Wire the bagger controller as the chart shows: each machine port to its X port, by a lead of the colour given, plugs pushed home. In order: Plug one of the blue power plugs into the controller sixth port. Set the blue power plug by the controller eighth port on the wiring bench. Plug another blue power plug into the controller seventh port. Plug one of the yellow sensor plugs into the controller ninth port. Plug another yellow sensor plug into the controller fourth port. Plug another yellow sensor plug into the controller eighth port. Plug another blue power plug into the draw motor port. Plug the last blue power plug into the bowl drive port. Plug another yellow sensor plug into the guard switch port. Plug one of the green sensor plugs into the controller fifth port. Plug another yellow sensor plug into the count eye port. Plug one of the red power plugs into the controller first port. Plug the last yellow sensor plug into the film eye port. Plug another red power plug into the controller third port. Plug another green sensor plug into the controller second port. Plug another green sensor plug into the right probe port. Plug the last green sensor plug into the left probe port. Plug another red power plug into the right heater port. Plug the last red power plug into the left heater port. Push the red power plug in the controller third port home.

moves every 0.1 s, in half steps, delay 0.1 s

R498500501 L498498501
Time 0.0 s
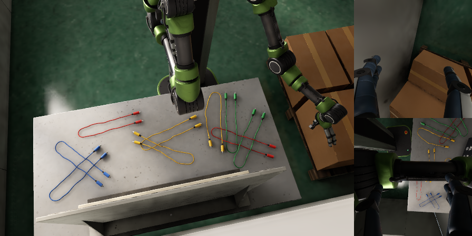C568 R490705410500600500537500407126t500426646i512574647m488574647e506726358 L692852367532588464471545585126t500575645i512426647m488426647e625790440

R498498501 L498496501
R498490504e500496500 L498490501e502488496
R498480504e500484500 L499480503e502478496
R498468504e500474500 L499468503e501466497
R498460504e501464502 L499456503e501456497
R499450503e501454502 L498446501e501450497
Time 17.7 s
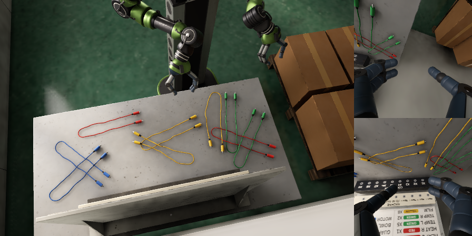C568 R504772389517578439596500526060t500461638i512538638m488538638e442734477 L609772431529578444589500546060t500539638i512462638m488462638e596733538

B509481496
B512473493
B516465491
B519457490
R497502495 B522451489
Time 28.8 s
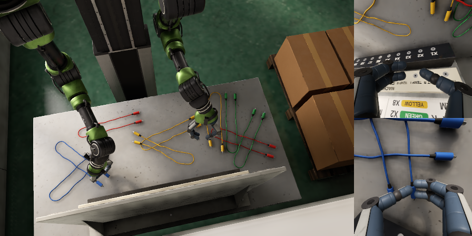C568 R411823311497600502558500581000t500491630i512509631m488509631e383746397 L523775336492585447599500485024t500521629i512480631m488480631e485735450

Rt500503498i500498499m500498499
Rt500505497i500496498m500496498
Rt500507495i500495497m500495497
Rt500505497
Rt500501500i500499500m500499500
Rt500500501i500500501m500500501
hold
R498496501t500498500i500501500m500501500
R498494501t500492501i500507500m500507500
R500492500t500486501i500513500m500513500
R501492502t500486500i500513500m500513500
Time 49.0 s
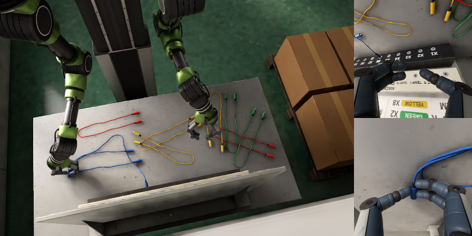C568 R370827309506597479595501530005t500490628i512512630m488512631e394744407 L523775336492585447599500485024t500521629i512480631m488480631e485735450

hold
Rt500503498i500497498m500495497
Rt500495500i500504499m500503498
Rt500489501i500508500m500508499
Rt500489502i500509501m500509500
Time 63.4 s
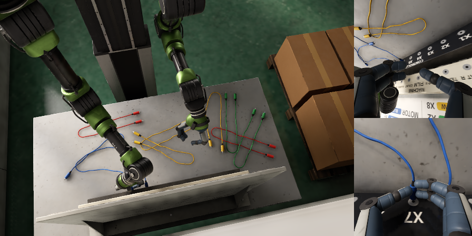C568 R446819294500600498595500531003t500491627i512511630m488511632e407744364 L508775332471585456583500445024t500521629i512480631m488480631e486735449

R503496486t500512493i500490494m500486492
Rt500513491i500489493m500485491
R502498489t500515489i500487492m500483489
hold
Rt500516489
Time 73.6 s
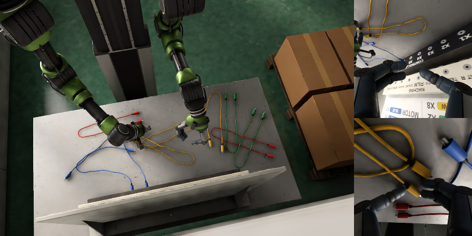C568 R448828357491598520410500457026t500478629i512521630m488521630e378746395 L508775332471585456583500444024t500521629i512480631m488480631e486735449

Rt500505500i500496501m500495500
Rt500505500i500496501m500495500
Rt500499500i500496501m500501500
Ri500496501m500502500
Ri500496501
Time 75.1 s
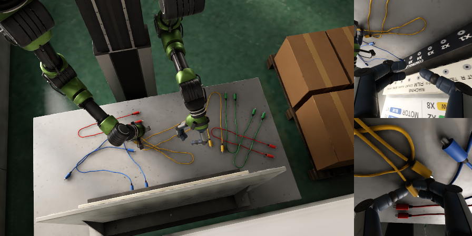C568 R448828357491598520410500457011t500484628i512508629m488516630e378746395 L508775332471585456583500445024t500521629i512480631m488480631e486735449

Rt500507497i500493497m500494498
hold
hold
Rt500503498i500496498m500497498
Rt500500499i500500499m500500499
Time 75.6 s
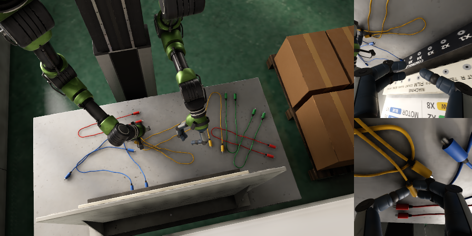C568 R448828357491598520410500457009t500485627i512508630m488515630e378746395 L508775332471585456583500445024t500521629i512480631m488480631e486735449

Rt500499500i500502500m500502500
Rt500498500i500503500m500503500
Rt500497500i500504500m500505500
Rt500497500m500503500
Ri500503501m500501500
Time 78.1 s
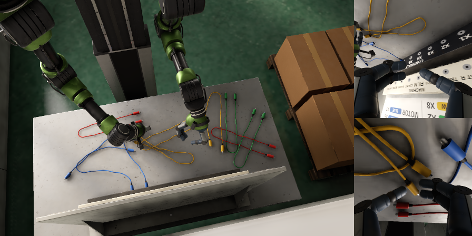C568 R448827357491598520410500457021t500480629i512519631m488519631e378746395 L508775332471585456583500445024t500521629i512480631m488480631e486735449

Rt500505500i500495500m500495500
Ri500495500m500499500
Rt500499500i500495500m500501500
Ri500495500
Rt500501500i500500499m500499500
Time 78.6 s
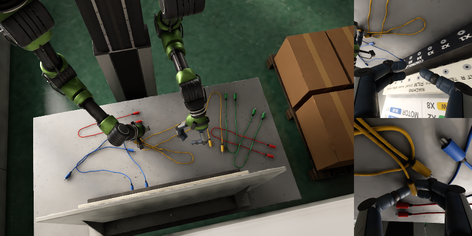C568 R448827357491598520410500457010t500486629i512511631m488515631e378746395 L508775332471585456583500445024t500521629i512480631m488480631e486735449

Rt500505499i500499499m500497499
Rt500507497i500498498m500495498
Rt500507496i500495497m500494497
hold
Ri500494497
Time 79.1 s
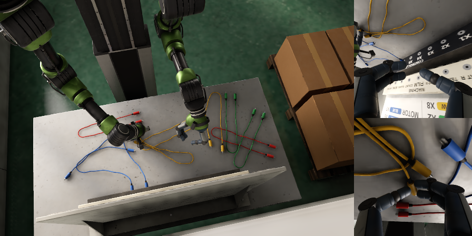C568 R448827357491598520410500457007t500488628i512510630m488513630e378746395 L508775332471585456583500445024t500521629i512480631m488480631e486735449

hold
Rt500504498
hold
hold
R502490503t500508497i500491495m500493497
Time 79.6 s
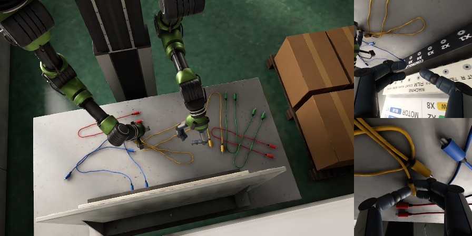C568 R448827357491598520410500457006t500488628i512510631m488513630e378746395 L508775332471585456583500445024t500521629i512480631m488480631e486735449

R507478507t500510494i500489493m500491495
R519468514t500510494
R530462523t500511494i500488492
R549466537t500509495i500489493m500493496
R566472550501500502500t500507497i500490494m500494498
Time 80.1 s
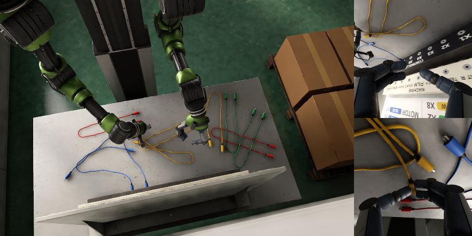C568 R450823359491598520410500457005t500489628i512510631m488512630e376746395 L508775332471585456583500445024t500521629i512480631m488480631e486735449

R575486556
R576500557t500508496i500489493m500493497
R564514548t500509495m500493496
R550524538t500511493i500487491m500492495
R535528527
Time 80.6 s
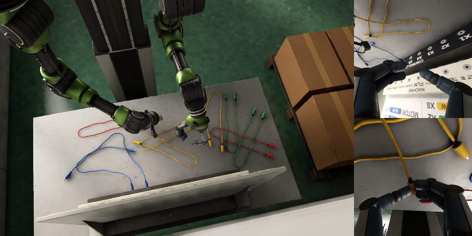C568 R464820370489597520410499457005t500489628i512510631m488511630e379747388 L508775332471585456583500445024t500521629i512480631m488480631e486735449

R524530520m500491495
R515526514t500509495i500488492m500493496
R510522508t500507497i500489493m500494497
R505514504
hold
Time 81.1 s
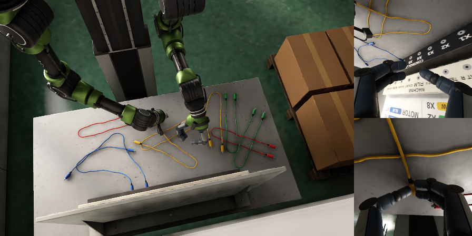C568 R470826374490597520410500457005t500489628i512510631m488511630e383747386 L508775332471585456583500445024t500521629i512480631m488480631e486735449

hold
Rt500508495i500489492
Rt500510495i500488492m500493497
Rt500511494i500487491m500492496
Rt500506497i500493496m500496498
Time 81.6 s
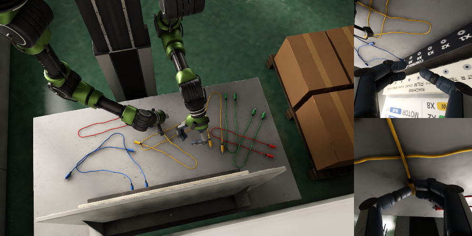C568 R470827374490597521410500457005t500489628i512510631m488511630e383747385 L508775332471585456583500444024t500521629i512480631m488480631e486735449

Rt500499500i500499500m500499500
Rt500498500i500501500m500501500
Rt500497500i500503500m500503500
Rt500496500i500504500m500504500
Rt500492500i500510499m500508500
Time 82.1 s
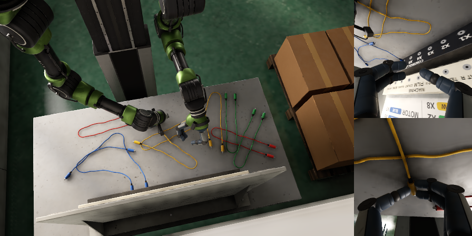C568 R470827374490597521410500457008t500487628i512511631m488512630e383747385 L508775332471585456583500445024t500521629i512480631m488480631e486735449

Rt500491501
Rt500495501
hold
hold
hold
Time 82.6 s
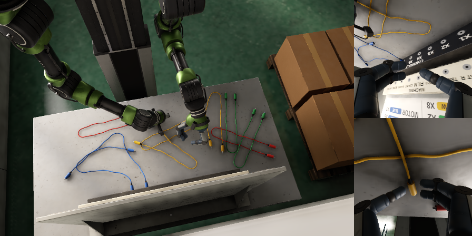C568 R470827374490597521410500457025t500478629i512521630m488520630e383747385 L508775332471585456583500445024t500521629i512480631m488480631e486735449

hold
hold
hold
R498496501
R500488500
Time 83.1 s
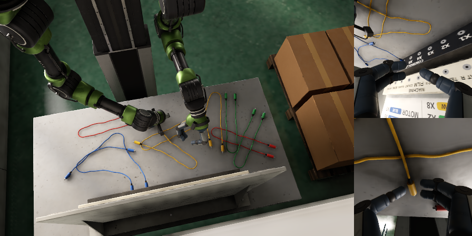C568 R470827374490597521410500457025t500478629i512521630m488520630e383747385 L508775332471585456583500445024t500521629i512480631m488480631e486735449

R500476500
R500464500
R498458501
R498452501
R498458501
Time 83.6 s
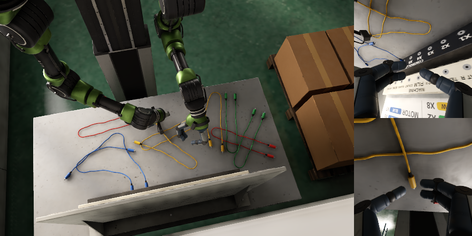C568 R470821374490597520410500457025t500478629i512521630m488520630e382747386 L508775332471585456583500444024t500521629i512480631m488480631e486735449

hold
hold
hold
hold
R503516498500492500500
R505532497500486500500
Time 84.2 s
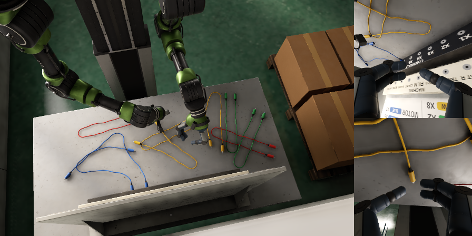C568 R470817374490597520410500457025t500478629i512521630m488520630e381747386 L508775332471585456583500445024t500521629i512480631m488480631e486735449

R507544495500482500500
R505544497500484500500
R502538496
R501530497
R498524501
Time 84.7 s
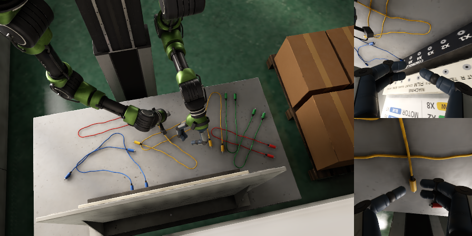C568 R471824373488597519414500448025t500478629i512521630m488520630e386747384 L508775332471585456583500445024t500521629i512480631m488480631e486735449

R498518501
R498512501
hold
Ri500500501
hold
Rt500499500
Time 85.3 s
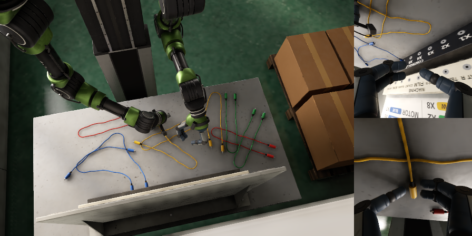C568 R471828373488597519415500448025t500478629i512521630m488520630e387747384 L508775332471585456583500445024t500521629i512480631m488480631e486735449

Ri500500502
R500502500t500504500i500496501m500496500
hold
Rt500504500i500496501m500496500
Rt500504500i500496501m500496500
Rt500504500i500496501m500496500
R498500501t500504501i500496501m500496501
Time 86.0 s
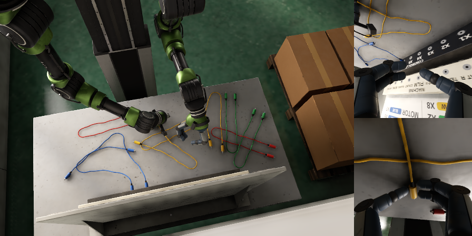C568 R471828373488597519415500448015t500484629i512515630m488515630e387747384 L508775332471585456583500445024t500521629i512480631m488480631e486735449

Rt500504501i500496501m500496501
Rt500505500i500496501m500495500
Rt500501499i500500501m500499499
Rt500504497i500498499m500497498
Rt500507495i500495497m500494496
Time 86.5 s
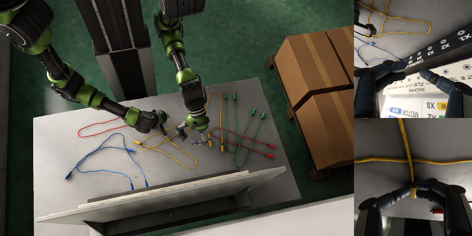C568 R471827373488597519415500448008t500487630i512512630m488512631e387747384 L508775332471585456583500445024t500521629i512480631m488480631e486735449

Rt500510493i500494496m500492495
hold
Rt500507497i500494498m500493497
Rt500505498i500495498m500494497
hold
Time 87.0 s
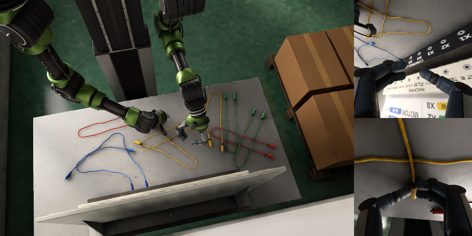C568 R471828373488597519415500448006t500489628i512512630m488512631e387747384 L508775332471585456583500445024t500521629i512480631m488480631e486735449

Rt500506497
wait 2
R498486501t500510494i500492496m500491495
R494468499t500513492i500490495m500489494
R485448493500494500500t500512493
R472438488499488498500t500511493
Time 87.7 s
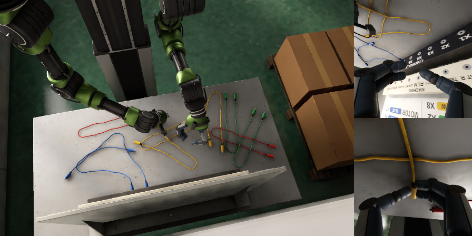C568 R471826373488597519415500448005t500490627i512512630m488512631e386747384 L508775332471585456583500444024t500521629i512480631m488480631e486735449

R456448479500474500500
R445464472500464500500t500512492i500488493m500487492
R442482469500454500500t500514491i500487492m500486491
R446492471500452500500t500515489i500485491m500484490
R451496471500450500500t500515490
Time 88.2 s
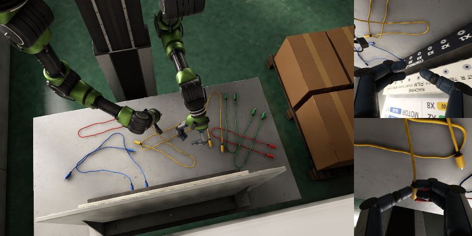C568 R462817368486598517426500433004t500491626i512512630m488512631e382747387 L508775332471585456583500444024t500521629i512480631m488480631e486735449

R454498471500450500500
R452500470500450500500
R452500470500450500500
R452498470500450500500
R452498470498450501500
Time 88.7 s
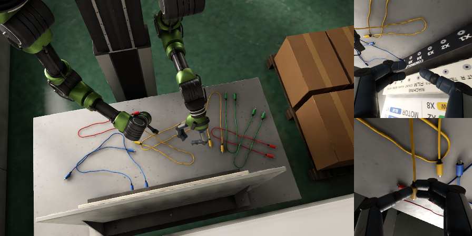C568 R452816362482598510454501411004t500491626i512512630m488512631e384747387 L508775332471585456583500445024t500521629i512480631m488480631e486735449

R451498471491454494500
R450498469485458489500
R448498470479462483500
R450498469476462483500
R452498472475460485500
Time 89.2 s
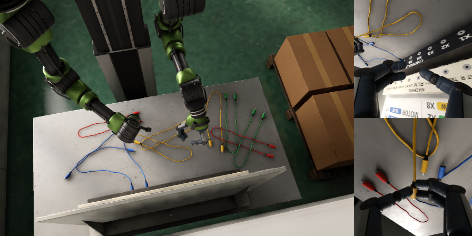C568 R442816355486599498485496401004t500491626i512512630m488512631e380746391 L508775332471585456583500444024t500521629i512480631m488480631e486735449

R455498473475458488500
R457498473477456491500
R459500472478456496500
R462500470480456499500
R465500471481454501500
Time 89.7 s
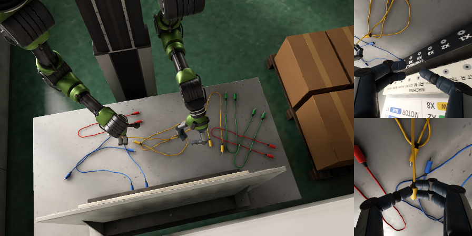C568 R433816349498598479513480403004t500491626i512512630m488512631e372744399 L508775332471585456583500444024t500521629i512480631m488480631e486735449

R465498471482454502500
R468498471485452506500
R470498470486452507500
R471500469490452510500
R473500468491454511500
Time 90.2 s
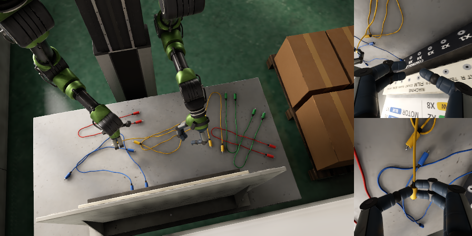C568 R426816342506595468545469416004t500491626i512512630m488512631e369743403 L508775332471585456583500444024t500521629i512480631m488480631e486735449

R473498465493454515500
R475498464495454518500
R477498463498454518500
R477500460498454518500
R479500459498454518500
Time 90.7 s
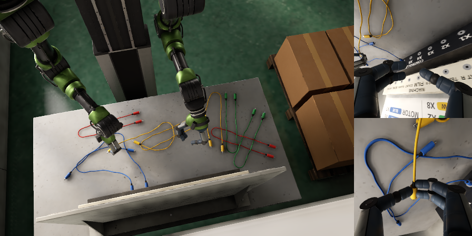C568 R421815334508594467573472437004t500491626i512512630m488512631e371743403 L508775332471585456583500445024t500521629i512480631m488480631e486735449

R479498456501456519500
R483498454505458521500
R485498450510460525500
R485498447514460527500
R488498443515462526500
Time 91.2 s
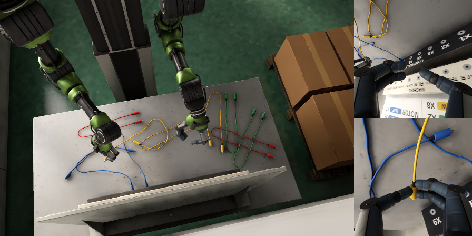C568 R417815325505596471592484463004t500491626i512512630m488512631e376745400 L508775332471585456583500445024t500521629i512480631m488480631e486735449

R488498440517462525500
R488500440512460518500
R489500442505456511500
R489502445501452504500
R490502446499450503500
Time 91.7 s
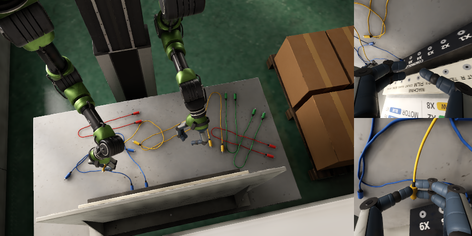C568 R414815313497598481600501491004t500491626i512512630m488512631e384747391 L508775332471585456583500445024t500521629i512480631m488480631e486735449

R491504441498450501500
R492508435498452501500
R494512431498462501500
R496516435498472501500
R499518445500484500500
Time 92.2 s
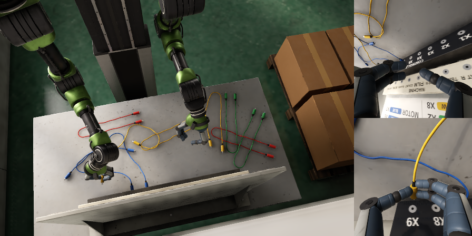C568 R413817300503598481597502525004t500491626i512512630m488512631e387747389 L508775332471585456583500445024t500521629i512480631m488480631e486735449

R502516457
R502510474
hold
hold
R500500500
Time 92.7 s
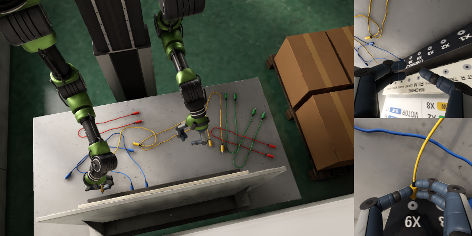C568 R413820292504598482595502532004t500491626i512512630m488512631e390747383 L508775332471585456583500445024t500521629i512480631m488480631e486735449

hold
hold
hold
hold
R500498500
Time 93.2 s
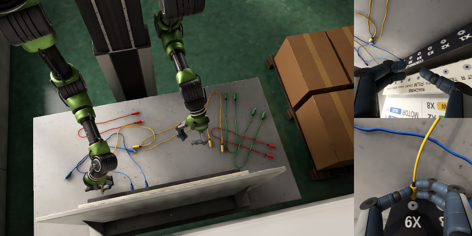C568 R413820292504598482595502532004t500491626i512512630m488512631e390747383 L508775332471585456583500445024t500521629i512480631m488480631e486735449

R501498497
R501496494
R502496492
R500496490501500502500
R500496490
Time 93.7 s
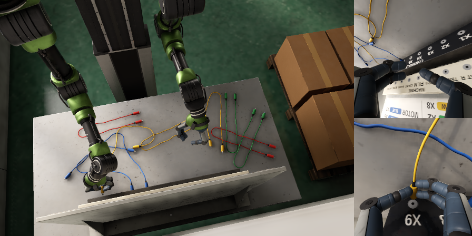C568 R413820290504598482595502532004t500491626i512512630m488512631e391747382 L508775332471585456583500445024t500521629i512480631m488480631e486735449

R500496490
R502498489
R502498489
R502498489
R502498489
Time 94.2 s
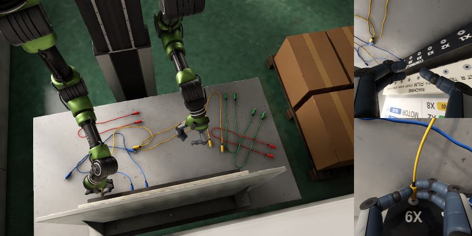C568 R413819288503598482595503532004t500491626i512512630m488512631e392747380 L508775332471585456583500445024t500521629i512480631m488480631e486735449

R503498491
R503498491
R502496489
R503496486
hold
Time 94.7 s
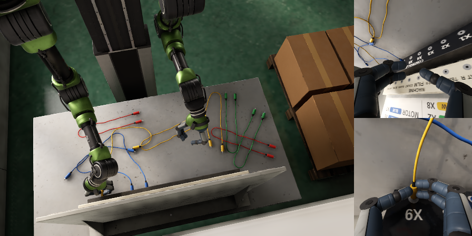C568 R414819286503598483595503532004t500491626i512512630m488512631e393747378 L508775332471585456583500444024t500521629i512480631m488480631e486735449

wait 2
R503496491
R504496488
R506496484
R506494481
R507494478
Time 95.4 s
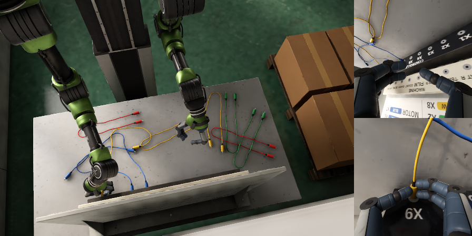C568 R414819286503598483595503532004t500491626i512512630m488512631e393747377 L508775332471585456583499444024t500521629i512480631m488480631e486735449

R506494477
R506496477
hold
hold
hold
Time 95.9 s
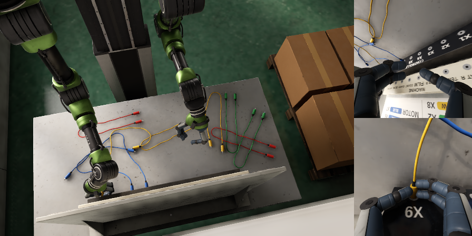C568 R414819285503599483595503532004t500491626i512512631m488512631e394747376 L508775333471585456583499444024t500521629i512480631m488480631e486735449

hold
R503494491t500514490i500485491m500484490 L518496505501492502500
R501494502t500507495i500491494m500490493 L535492515501484502500
R499494503t500496500i500501498m500501497 L545490523500470500500
Rt500488503i500507500m500507499 L547488526500460500500
Rt500488504i500508500m500508500 L546488529500454500500
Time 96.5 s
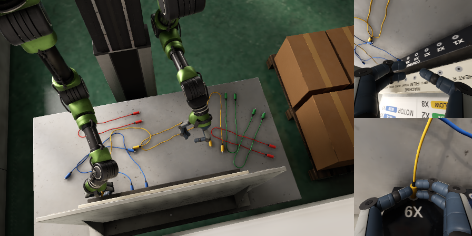C568 R414819285503598482595503532005t500490626i512513630m488512631e393747377 L512774334474585454587500451024t500521629i512480631m488480631e483734450

R501494504t500490503i500508501m500507501 L546488529500452500500
R500482514t500497501i500503500 L545488530500450500500
R502464528m500501500 L545488527502450499500
R512450545500496500500 L545488527502450499500
R530442562500492500500 L545486527501450497500
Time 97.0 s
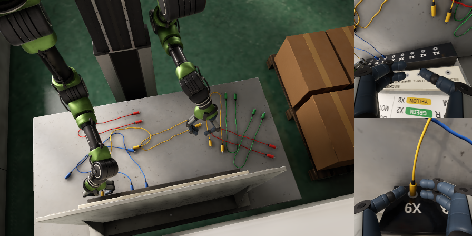C568 R414816286503598482595503532025t500478630i512521630m488520630e392747379 L522772340490585448599501483024t500521629i512480631m488480631e482732453

R554456575500480500500 L545486527501450497500
R574472583500466500500 L545486527500450500500
R584488583499458498500 L547488526500450500500
R587496581501454497500 L546488524500450500500
R588500578501452497500 L546490524502450499500
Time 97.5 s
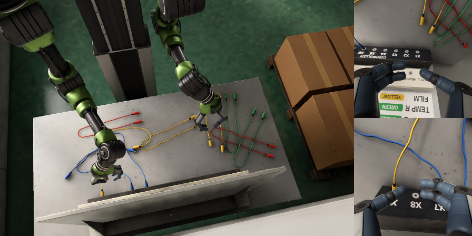C568 R425808301506598482588503546025t500479630i512521630m488520630e387747388 L532769345510585448598501519024t500521629i512480631m488480631e483733452

R586500577501450497500 L543488524502450499500
R588500575501450497500 L545488523502450499500
R588500578501450497500 L546488524500452500500
R589500577501450497500 L550488527500456500500
R589500577501450497500 L551488528500464500500
